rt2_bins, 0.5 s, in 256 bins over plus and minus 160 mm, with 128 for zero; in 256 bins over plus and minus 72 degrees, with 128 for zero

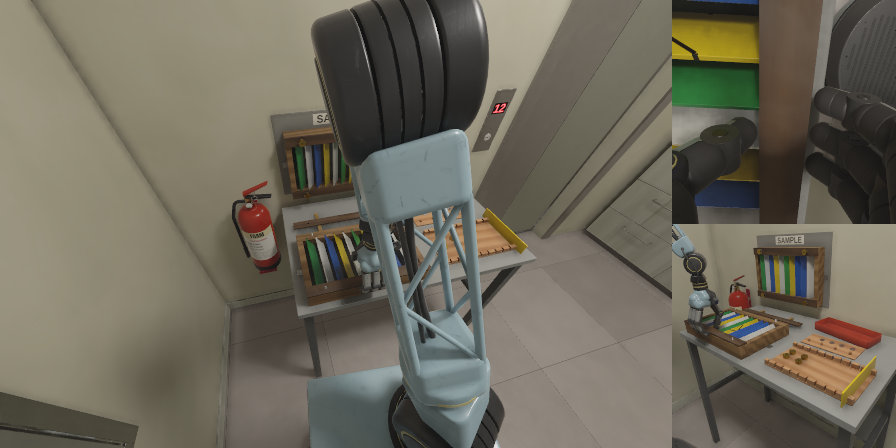R 478 12 68, 0 0 -100, -99 -10 0, 42, tips 0 -34 176, 30 31 178, 0 31 178, -30 31 178. Base. Camera 21 191 796, 71 -10 -70, -15 -99 0

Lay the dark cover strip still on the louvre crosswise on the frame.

0 128 128 128 128 128 128 222 128 139 125 128 121 127 128 121 127 128 120 127 128 128 128
